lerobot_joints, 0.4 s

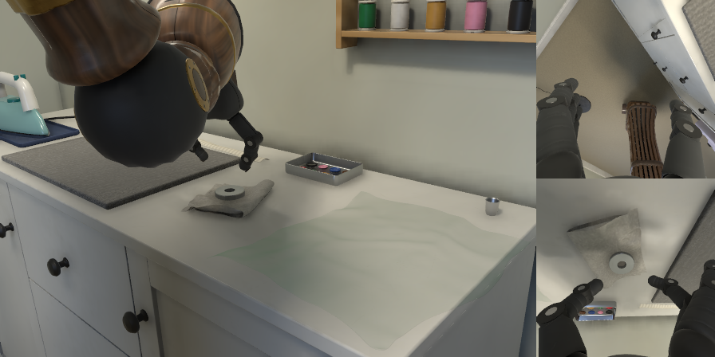R joints 18 17 86 14 -90 -59, 597 -374 66, 23 -6 -97, 53 85 7, 63, tips 0 -41 138, 23 103 129, 0 39 140, -23 101 131. L joints 49 0 57 0 -106 90, 699 236 175, 0 0 -100, 0 -100 0, 126, tips 0 76 145, 23 -74 147, 0 -74 147, -23 -74 147. Torso joints 843. Camera -187 -430 314, 94 -2 -34, -3 -100 -4
{"right_j1.pos": 17.6, "right_j2.pos": 17.3, "right_j3.pos": 86.3, "right_j4.pos": 13.8, "right_j5.pos": -90.4, "right_j6.pos": -59.2, "right_grip.pos": 50, "right_thumb_x.pos": 0.0, "right_thumb_y.pos": -41.3, "right_thumb_z.pos": 138.2, "right_index_x.pos": 23.0, "right_index_y.pos": 102.5, "right_index_z.pos": 129.0, "right_middle_x.pos": 0.0, "right_middle_y.pos": 39.3, "right_middle_z.pos": 140.1, "right_ring_x.pos": -23.0, "right_ring_y.pos": 100.9, "right_ring_z.pos": 130.7, "left_j1.pos": 49.2, "left_j2.pos": -0.1, "left_j3.pos": 56.8, "left_j4.pos": -0.1, "left_j5.pos": -106.0, "left_j6.pos": 90.0, "left_grip.pos": 100, "left_thumb_x.pos": 0.0, "left_thumb_y.pos": 75.8, "left_thumb_z.pos": 144.9, "left_index_x.pos": 23.0, "left_index_y.pos": -74.1, "left_index_z.pos": 146.5, "left_middle_x.pos": 0.0, "left_middle_y.pos": -74.1, "left_middle_z.pos": 146.5, "left_ring_x.pos": -23.0, "left_ring_y.pos": -74.1, "left_ring_z.pos": 146.5, "t1.pos": 843.0}

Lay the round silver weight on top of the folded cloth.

{"right_j1.pos": 17.3, "right_j2.pos": 17.8, "right_j3.pos": 97.3, "right_j4.pos": 14.6, "right_j5.pos": -100.9, "right_j6.pos": -56.5, "right_grip.pos": 49, "right_thumb_x.pos": 0.0, "right_thumb_y.pos": -40.6, "right_thumb_z.pos": 137.6, "right_index_x.pos": 23.0, "right_index_y.pos": 101.7, "right_index_z.pos": 129.3, "right_middle_x.pos": 0.0, "right_middle_y.pos": 39.3, "right_middle_z.pos": 140.3, "right_ring_x.pos": -23.0, "right_ring_y.pos": 102.7, "right_ring_z.pos": 129.0, "left_j1.pos": 49.2, "left_j2.pos": -0.1, "left_j3.pos": 56.7, "left_j4.pos": -0.1, "left_j5.pos": -106.0, "left_j6.pos": 90.0, "left_grip.pos": 100, "left_thumb_x.pos": 0.0, "left_thumb_y.pos": 75.8, "left_thumb_z.pos": 144.9, "left_index_x.pos": 23.0, "left_index_y.pos": -74.1, "left_index_z.pos": 146.5, "left_middle_x.pos": 0.0, "left_middle_y.pos": -74.1, "left_middle_z.pos": 146.5, "left_ring_x.pos": -23.0, "left_ring_y.pos": -74.1, "left_ring_z.pos": 146.5, "t1.pos": 842.9}
